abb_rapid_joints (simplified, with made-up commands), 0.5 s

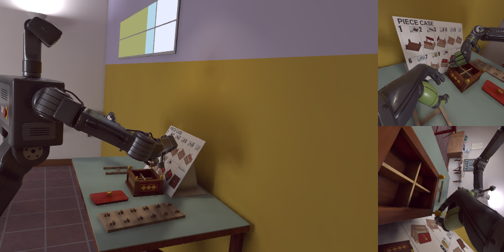R joints 62 31 -73 68 -59 57 46, 570 -53 95, 53 48 -70, -67 74 0, 2, tips 16 34 124, 16 57 126, 7 44 67, -10 41 59, -21 40 54. L joints 54 44 -60 79 115 -54 -8, 513 119 138, -38 -60 -70, -83 56 -3, 34, tips 15 -22 125, 23 -71 126, 6 -71 126, -10 -40 66, -22 -39 60. Torso joints 455. Base. Camera -259 -1228 535, 66 73 -15, 75 -66 10
T_ROB_R: MoveAbsJ [62.1,30.9,-72.6,67.7,-59.4,56.5,46.3], v10, fine, tool0;
T_ROB_R: g_MoveTo 1.8;
T_ROB_R: Set_thumb [15.6,33.6,123.7];
T_ROB_R: Set_index [15.8,57.3,125.7];
T_ROB_R: Set_middle [6.7,43.6,67.2];
T_ROB_R: Set_ring [-9.6,41.4,59.4];
T_ROB_R: Set_little [-21.2,40.4,53.9];
T_ROB_L: MoveAbsJ [53.8,44.3,-60.0,79.5,114.9,-54.4,-7.7], v10, fine, tool0;
T_ROB_L: g_MoveTo 34.1;
T_ROB_L: Set_thumb [14.9,-22.2,124.7];
T_ROB_L: Set_index [23.4,-71.4,125.5];
T_ROB_L: Set_middle [5.9,-71.1,125.7];
T_ROB_L: Set_ring [-9.6,-39.9,66.5];
T_ROB_L: Set_little [-21.6,-38.8,59.6];
Set_torso [455.4];
Set_base [0.0,0.0,0.0];

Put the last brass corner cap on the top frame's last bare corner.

T_ROB_R: MoveAbsJ [61.3,30.3,-72.5,66.3,-59.3,56.4,45.0], v20, fine, tool0;
T_ROB_R: g_MoveTo 0.0;
T_ROB_R: Set_thumb [15.9,37.6,123.1];
T_ROB_R: Set_index [16.4,52.3,124.3];
T_ROB_R: Set_ring [-9.8,41.0,59.9];
T_ROB_R: Set_little [-20.8,40.4,53.9];
T_ROB_L: Set_thumb [15.0,-21.5,124.4];
T_ROB_L: Set_index [23.0,-71.3,125.5];
T_ROB_L: Set_middle [5.5,-71.2,125.7];
T_ROB_L: Set_ring [-9.6,-39.9,66.4];
T_ROB_L: Set_little [-21.5,-38.7,59.6];
